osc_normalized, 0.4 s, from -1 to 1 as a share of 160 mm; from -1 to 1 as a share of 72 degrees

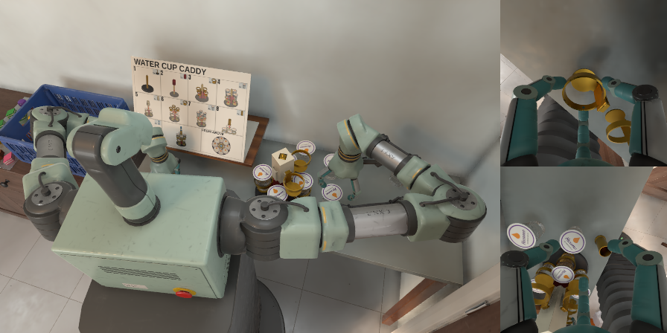R 336 -410 969, 0 0 -100, -90 44 0, 82, tips 0 -49 146, 42 25 146, -42 24 146. L 393 173 830, 0 0 -100, 96 -29 0, 60, tips 0 38 146, 33 -19 146, -32 -19 146. Base. Camera -232 -266 1859, 56 13 -82, 12 -99 -7

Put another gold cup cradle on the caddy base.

[0.000, 0.000, 0.000, 0.000, 0.000, 0.000, -0.16, 0.000, 0.000, 0.000, 0.000, 0.000, 0.000, 0.000, 0.000, 0.000, -0.003, -0.003, 0.036, 0.000, 0.000, 0.000, 0.37, 0.000, 0.069, 0.028, 0.079, -0.041, 0.047, -0.088, -0.052, 0.053, 0.000, 0.000, 0.000]
